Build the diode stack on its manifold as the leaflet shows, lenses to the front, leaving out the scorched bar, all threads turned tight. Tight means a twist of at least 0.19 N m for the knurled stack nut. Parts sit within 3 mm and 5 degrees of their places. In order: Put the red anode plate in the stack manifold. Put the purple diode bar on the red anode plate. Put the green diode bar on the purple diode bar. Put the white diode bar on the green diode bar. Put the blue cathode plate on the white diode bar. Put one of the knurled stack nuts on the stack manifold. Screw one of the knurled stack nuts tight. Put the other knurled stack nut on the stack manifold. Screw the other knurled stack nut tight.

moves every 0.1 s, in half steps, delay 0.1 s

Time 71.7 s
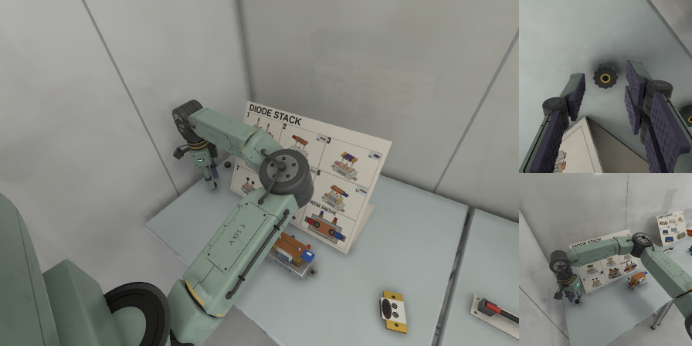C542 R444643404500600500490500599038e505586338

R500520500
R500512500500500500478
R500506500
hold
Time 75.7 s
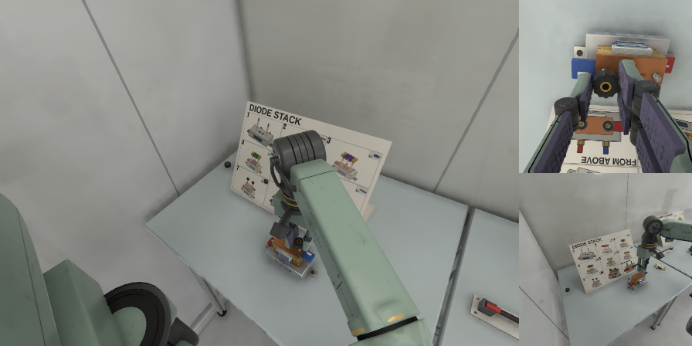C542 R510624329500600500418500557024e525583242

R500500500
hold
hold
R500504500
R500508500
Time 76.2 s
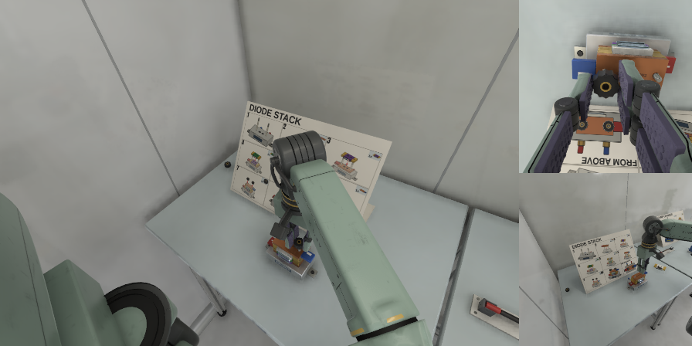C542 R510625328500600500418500557024e524583241

R500512500
R500510500
R500510500
R500510500
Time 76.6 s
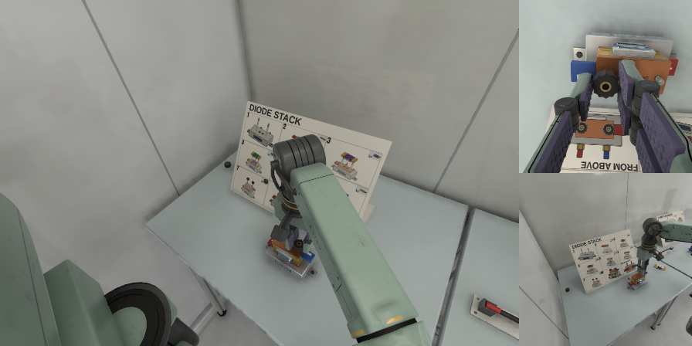C542 R510627328500600500418500557024e525584241

hold
hold
R500500500
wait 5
R500500500501544502500
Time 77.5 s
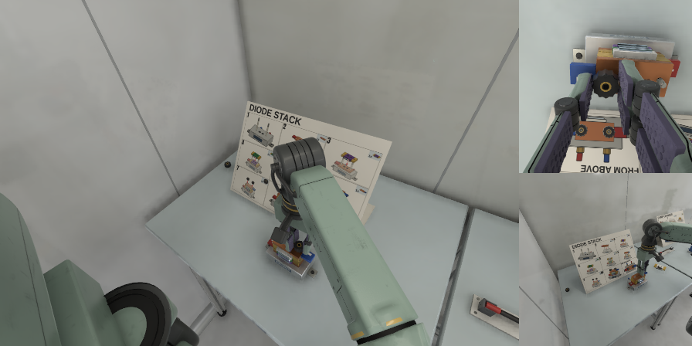C542 R510628328500600500418500557024e525584241

R500500500501588502500
R500500500500608500500e478460489
R500500500501612502500e488480495
R498500501501610502500e498498499
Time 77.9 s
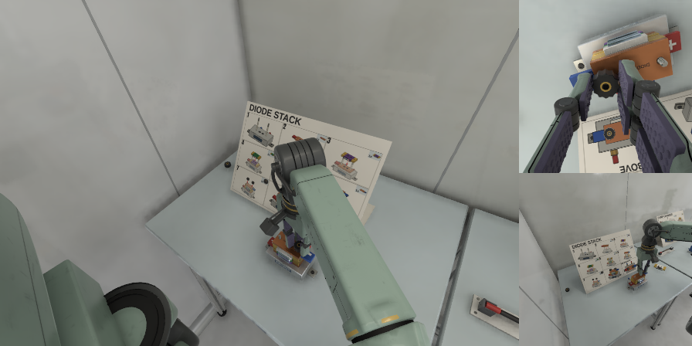C542 R510628328500600500455500589024e522578240

R499500502502610499500e502504499
R499500502502610499500e498498499
R499500502500612500500e500498500
R499500502500612500500e502504501
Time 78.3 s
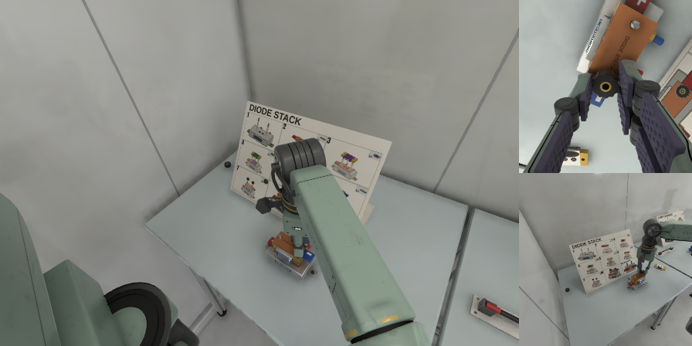C542 R510628328500600500532500595024e521577239

R499500502502612499500e500500500
R499500502502612499500e500502500
R499500502500612500500e503504503
R499500502500612500500e500500500
